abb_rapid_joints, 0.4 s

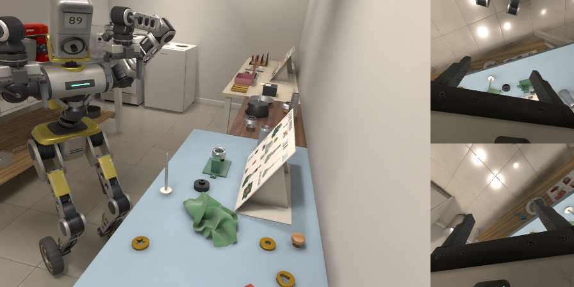R joints -18 133 41 100 -47 95 -145, 374 -278 314, 0 0 -100, 0 100 0, 110. L joints 143 25 -101 95 139 -99 69, 334 72 354, 0 0 -100, 0 100 0, 110. Torso joints 309. Base. Camera 1312 -495 633, -60 68 -43, 72 69 9
T_ROB_R: MoveAbsJ [-17.9,133.5,40.5,100.2,-46.8,95.4,-145.1], vmax, fine, tool0;
T_ROB_R: g_MoveTo 110.0;
T_ROB_L: MoveAbsJ [143.3,25.0,-101.4,94.8,138.7,-98.8,68.8], vmax, fine, tool0;
T_ROB_L: g_MoveTo 110.0;
Set_torso [309.3];
Set_base [0.0,0.0,0.0];

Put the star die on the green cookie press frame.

T_ROB_R: MoveAbsJ [-18.0,133.6,40.6,100.2,-46.7,95.4,-145.1], vmax, fine, tool0;
T_ROB_L: MoveAbsJ [143.4,25.1,-101.4,94.9,138.7,-98.7,68.8], vmax, fine, tool0;
Set_base [0.0,0.0,-13.1];
